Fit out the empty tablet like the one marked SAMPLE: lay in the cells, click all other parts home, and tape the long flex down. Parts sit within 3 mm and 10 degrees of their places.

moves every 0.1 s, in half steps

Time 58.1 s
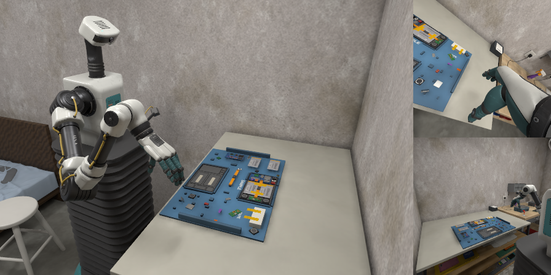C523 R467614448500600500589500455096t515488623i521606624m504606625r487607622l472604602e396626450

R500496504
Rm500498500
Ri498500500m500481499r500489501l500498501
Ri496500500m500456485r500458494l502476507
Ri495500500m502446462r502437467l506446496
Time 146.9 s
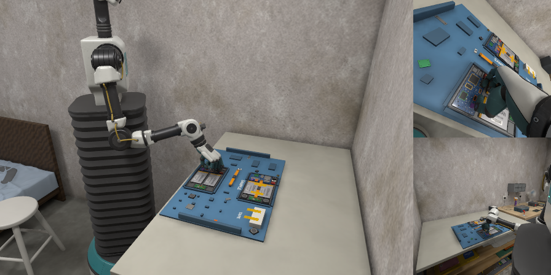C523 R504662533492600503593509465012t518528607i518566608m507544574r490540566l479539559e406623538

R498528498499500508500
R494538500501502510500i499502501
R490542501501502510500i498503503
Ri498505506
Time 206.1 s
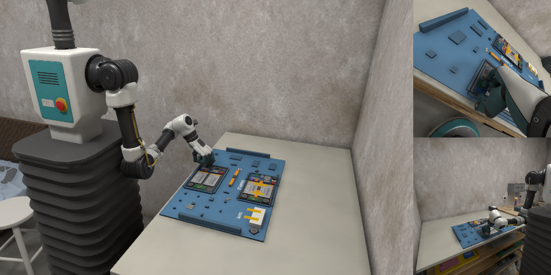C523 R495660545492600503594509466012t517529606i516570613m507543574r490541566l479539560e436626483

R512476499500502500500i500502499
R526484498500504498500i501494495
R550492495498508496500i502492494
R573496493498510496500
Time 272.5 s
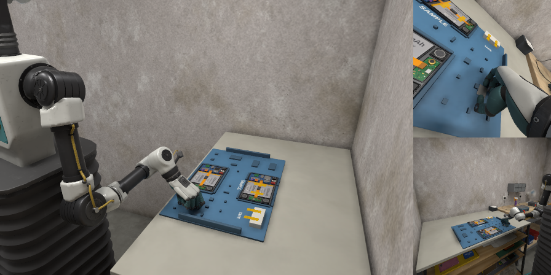C523 R484665471501600500590499457013t517527606i517567607m506544574r490540566l479539560e412623418

Rt500497500i500498500
Rt500500499i500498499m500500499
Rt500502499i500497499m500500497r500500498l500500498
R498498502t500503499i500496499r500500497
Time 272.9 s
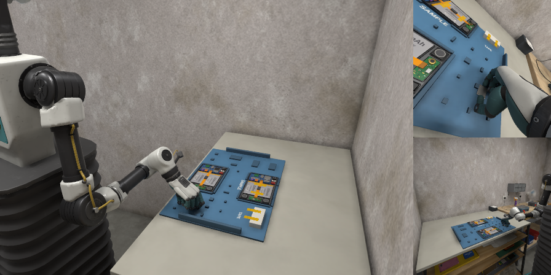C523 R484665471500600500590500457013t517527606i517566607m506544573r490540565l478539559e412623418

R498494502t500503499m500500497l501500497
R500486502t500504499i501495499m500500497r500500497
R500476502t500505499i501494498m500500497l501501498
R501466508500496500500t500506498i501493497m500500497r500500497l500500498
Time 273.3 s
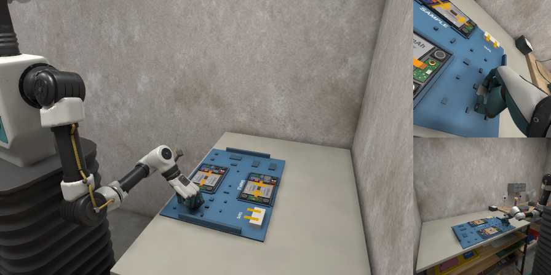C523 R484663471500600500591500457013t517527607i518566608m506544569r490540561l479540556e412623418

R507462520500488500500
R515466541500474500500t501508497i502492497m500500497r500501498l500500498
R524478564500458500500
R533490584500444500500i501491497m500501497r499501498l500501498
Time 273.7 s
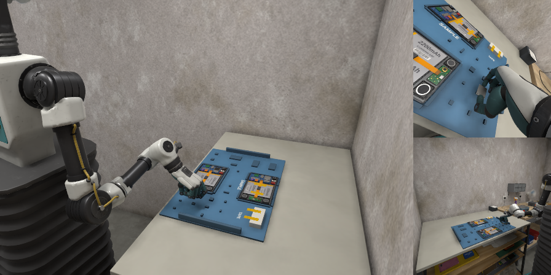C523 R487657478500600500596500473013t518527607i518565608m506544565r491541559l479540554e416623421

R540496603500432500500
R545498613500424500500
R545496615500420500500i502491496m500501499r500501498l500501499
R545496613500420500500
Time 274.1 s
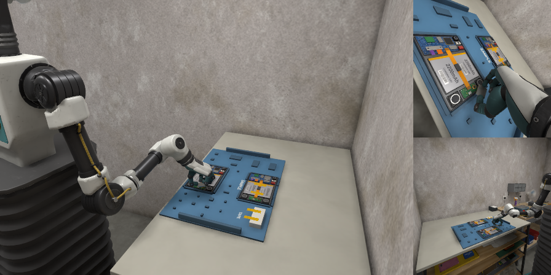C523 R495657499499600499597501523013t518527607i517565608m506545563r490542557l478541552e423623431

R545496613502422498500
R547498615502422498500
R545498615502422500500
R543500607502426500500
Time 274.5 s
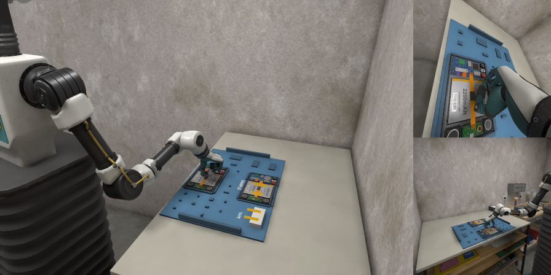C523 R505657522500600499572501570014t518527607i518565608m506546563r490542556l478541552e435619446

R538506595502432500500
R529514574502448500500
R519514553502462500500
R508508531502478500500
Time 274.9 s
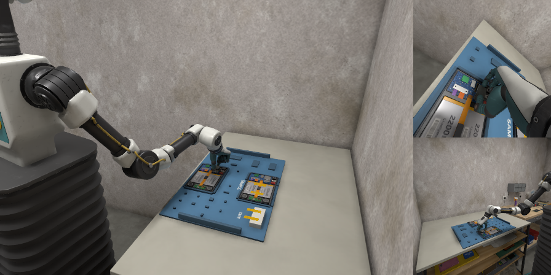C523 R512660538500600499540501592014t518527607i518565608m506546563r490542556l478541552e444611462

hold
R498498502
hold
hold
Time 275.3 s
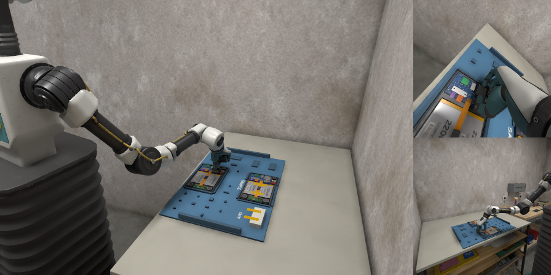C523 R512661539500600500537500593014t518527607i518565608m506546563r490542556l478541552e445610463

hold
hold
R498494498
R496494496
hold
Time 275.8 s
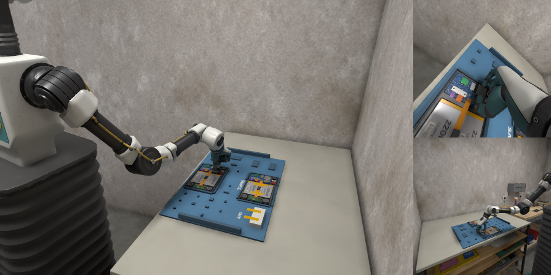C523 R512660539500600500537500593014t518527607i518565608m506546563r490542556l478541552e445610463

hold
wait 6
R498500500500502500500
R498504500500504500500
R498506500
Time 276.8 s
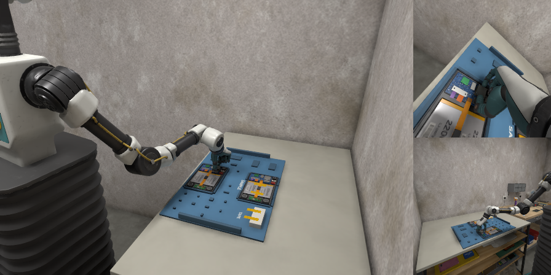C523 R512661539499600500538500592014t518527607i518565608m506546563r490542556l478541552e445610463

R498504500
R498502500
hold
hold
Rt500504498i501495498
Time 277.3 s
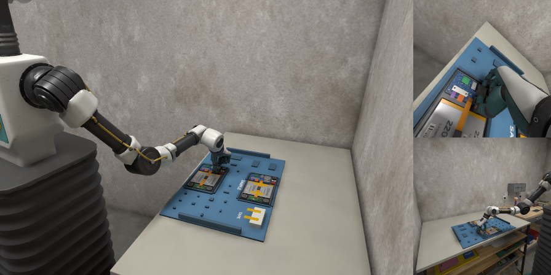C523 R512662539499600500538500592014t518527607i518565608m506546563r490542556l478541552e445610464

Rt500500501i500499500
Rt500498500i500502500
Rt500497500
Ri500502500
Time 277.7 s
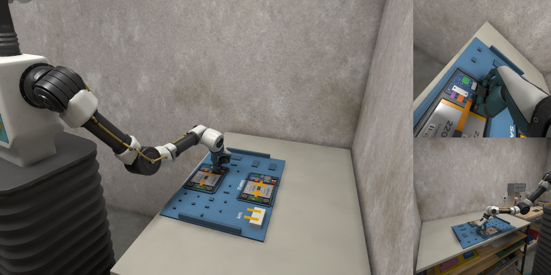C523 R512662539499600500538500592015t518526607i518567608m506546563r490542556l478541552e445610464

hold
R496494498
R496486498
R497482492498500500500
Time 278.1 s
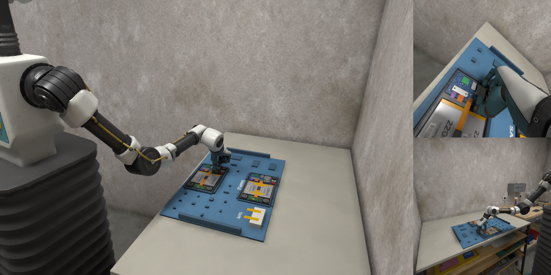C523 R512661539499600500538500592017t518524607i518567608m506546563r490542556l478541552e445610463

R495484482494500502500t500501500i500501500m500499504r500499502l500499502
R492494473490500503500i499501500m500499506r500498506l500499504
R492498471488500503500i499501499m500500506l500499503
R492502475490500503500i499500499m500500506l501498503
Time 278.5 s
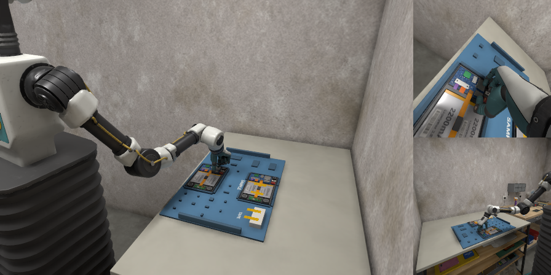C523 R511661534497600493538508592017t518525607i517568608m506545569r490540562l478540555e445610461

R495502488m500499505r500500502l501498503
R496508496r500500502
R496516500498500502500r500500502
R494526500494500504500m500500501r500500502l500500501
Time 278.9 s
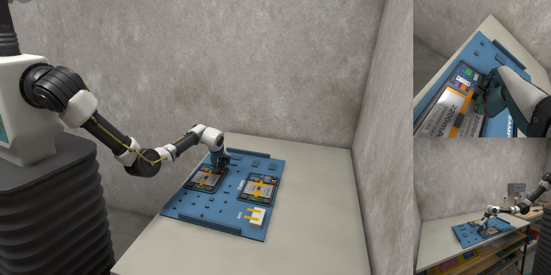C523 R511662533497600492538509592015t518525607i518566605m506543573r490540564l479538558e445610461

R492536496492500505500r500500502
R490540493i499503504l500501501
R489536491
Rt499501500i498506507
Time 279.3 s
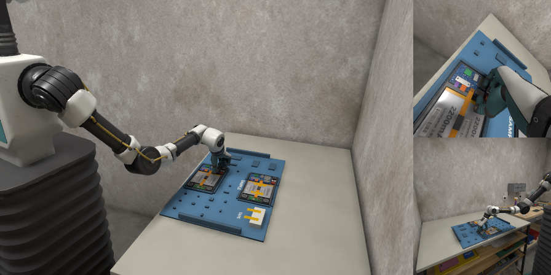C523 R511663534497600492539509592014t518525607i518564603m506544574r490540566l478539559e446609463

Ri498507508
hold
R489534491t501505500i499502507l501500501
R491518491494500504500i499500505
R490502493496500502500t500503499i499499504
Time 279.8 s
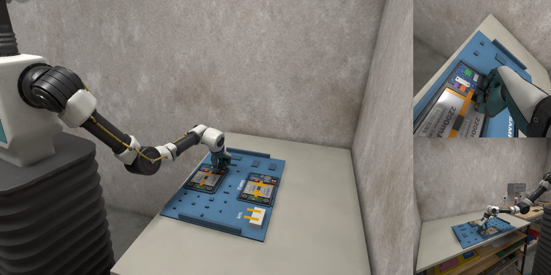C523 R511662534496600492539509592010t517529607i518564605m506544574r490540566l479539560e446610463

R492494494498500500500t500501498i499502502
R494486494t500504498i500497500m500500498r500501498l500500498
R494474496t501507497i501494498m500500497r500500497l500500497
R496464496500500498500t501507498i501494498m500500497r500500497l501500497
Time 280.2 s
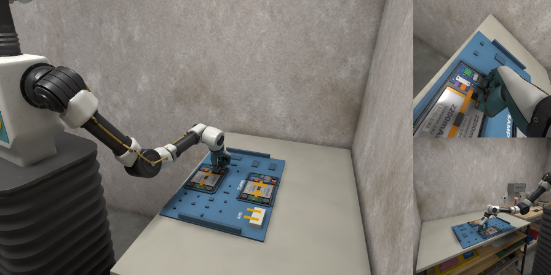C523 R511660533496600492539509592004t518534605i518562606m507544572r490540564l479539558e446611461

R501472484t501505498i501495498m500500497r500500497l501500497
R506484466502498500500t499495502i499503502m500500502r500500502l500500502
R516494439504498502500t499493503m500499503r500500502l500500502
R524496411r500500502
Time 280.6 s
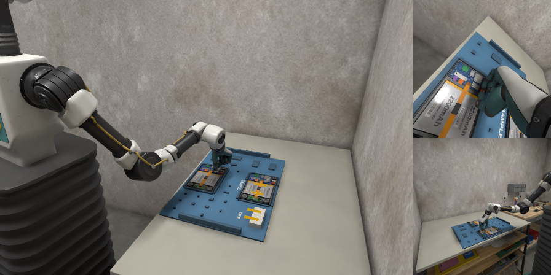C523 R512657527497600493538508592005t518533605i518562607m507543572r490540564l479539558e448611453

R531498384504500504500m500500502r500500502l500500502
R532496370506498504500
R535496364508498504500l500500501
R535496362508498504500
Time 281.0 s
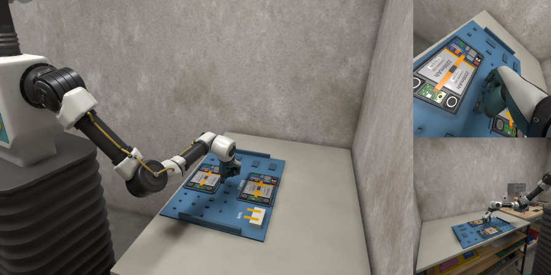C523 R519657502494600496537505593007t517531606i518563607m507543574r490540566l479539560e456605426

R537496362506500504500
R537496362506500504500
R535496366506498504500
R534496368506498504500
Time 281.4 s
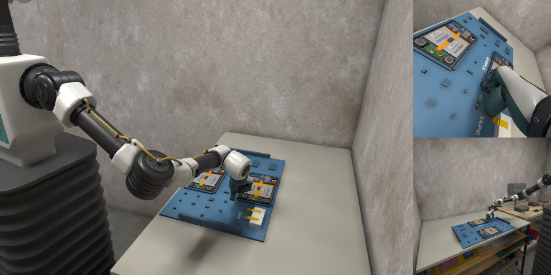C523 R527657474492600501536502593008t517531606i518563607m507543574r490540566l479539560e464584402

R532496380506500504500
R529494396504500504500
R521494423504500504500
R511494449
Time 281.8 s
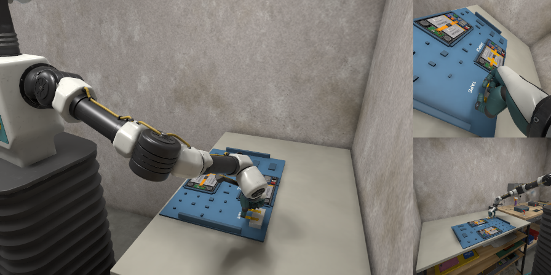C523 R533657453489599504536500593008t517531606i518563607m507543574r490540566l479539560e469569397

R502496476
hold
hold
R496496502
hold
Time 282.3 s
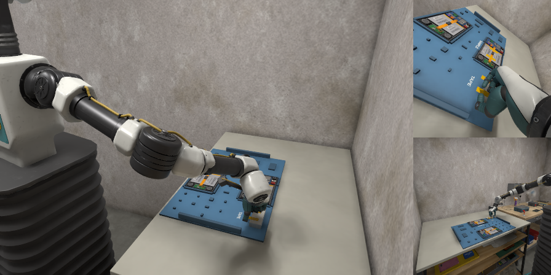C523 R534657450489599504536500593008t517531606i518563607m507543574r490540566l479539560e470568397

R498500504
R499510508
R499518512
R497518510
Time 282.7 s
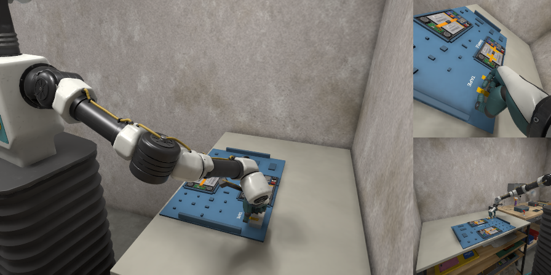C523 R535659451488599504535500593008t517531606i518563607m507543574r490540566l479539560e468573399

R498510506
R498504502
hold
hold
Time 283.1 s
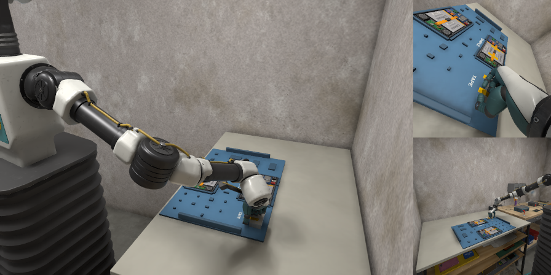C523 R535661451488599504535500593008t517531606i518563607m507543574r490540566l479539560e468576400

hold
hold
hold
R496494502
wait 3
Rt500505500i500496500
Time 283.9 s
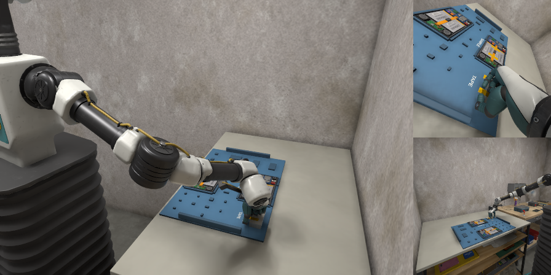C523 R534661452489599504536500593008t517531606i518563607m507543574r490540566l479539560e468576400

hold
Ri500495500
Rt500502500i500495500
Rt500497500i500495500
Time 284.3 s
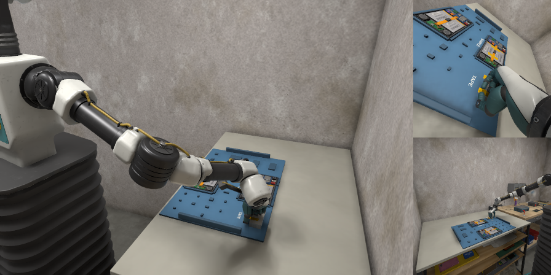C523 R535661452489599504536500593001t517535607i518559608m507543574r490540566l479539560e468576400

R496496502t500499499i500499499m500500499r500500499l500500499
R496496502m500500498r500500498l500500498
R496492500t500500499m500500498r500500498
R496486500t500501500i500498500m500500498r500501498l500501498
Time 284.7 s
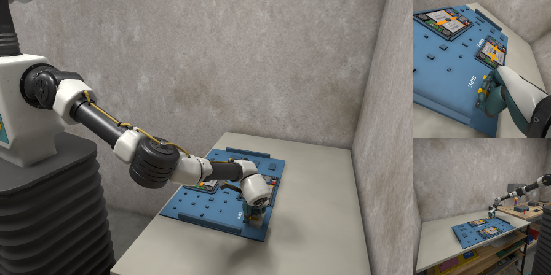C523 R534661452488599504536500593002t517534606i518558607m507543572r490540564l479539558e468576400

R496480500
R494476508m500500498
R489474521t500502499r500500499
R477480541i500498499
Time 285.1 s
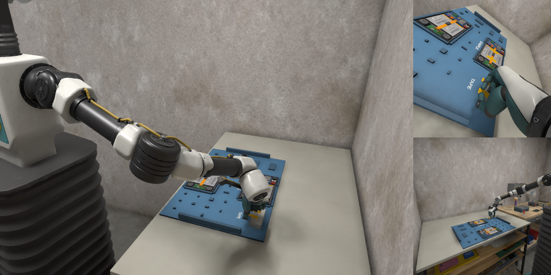C523 R534657453489599504536500593001t517534606i518557608m507543570r490541563l478540557e469571398

R466486566
R452494589
R443496613
R438498622
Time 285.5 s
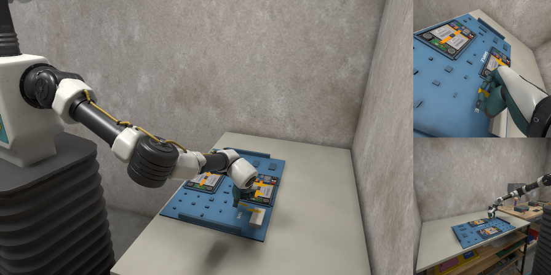C523 R525656469488599504535501594001t517534606i518557608m507543570r490541562l478540557e467576398

R438496628
R438496626
R440498626
R438498626
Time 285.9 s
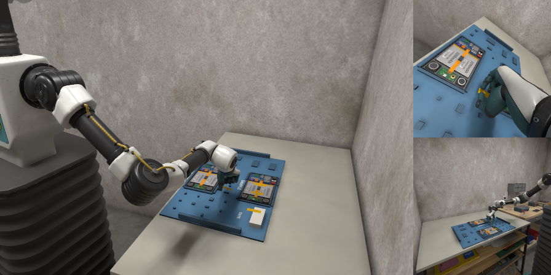C523 R513656495488599504536500593001t517534606i518557608m507543570r490541562l478540557e458598411

R438498626
R440502618
R447510607
R457514585
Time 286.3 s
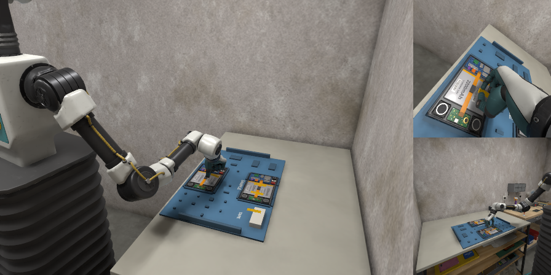C523 R502657518488599504536500593001t517534606i518557608m507543570r490541562l478540557e447613434

R468514560
R482510535
R491504513
hold
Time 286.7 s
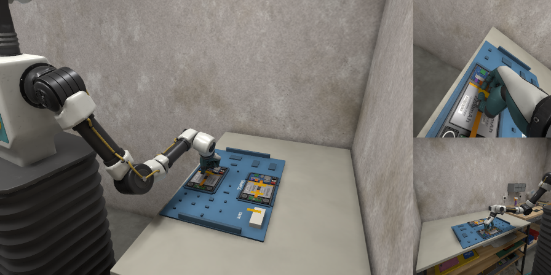C523 R498660528488599504535500593001t517534606i518557608m507543570r490541562l478540557e442616444

hold
hold
hold
R500498498
hold
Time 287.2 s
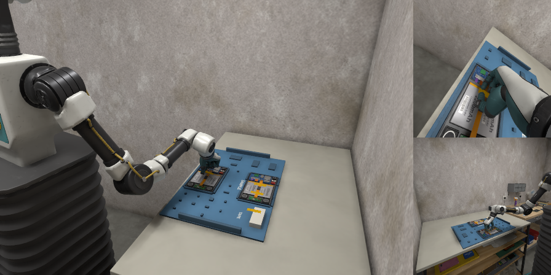C523 R498660527489599504536500593001t517534606i518557608m507543570r490541562l478540557e441616444

hold
hold
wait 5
R498502500
R498506500
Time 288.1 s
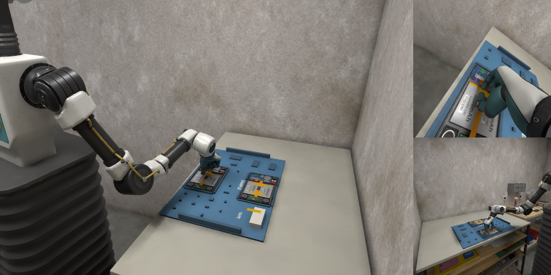C523 R498660527489599504536500593001t517534606i518557608m507543570r490541562l478540557e442616444

R498508500
R498508502
R498506502
hold
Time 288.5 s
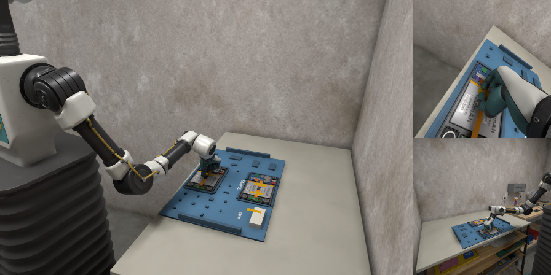C523 R498663527489599504535500593001t517534606i518557608m507543570r490541562l478540557e441616445

R498498500
hold
hold
Rt500501500i500499499
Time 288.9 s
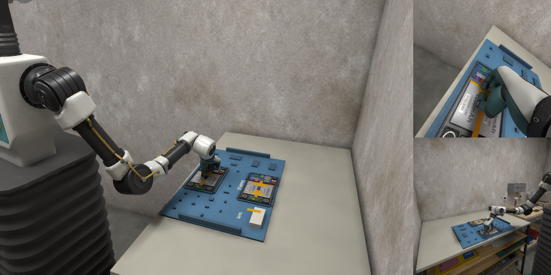C523 R498663527489599504536500593001t517534606i518557608m507543570r490541562l478540557e441616445

Rt501500500i500499500
Rt500498500i500502500
Rt500497500i500503500
Rt500499500
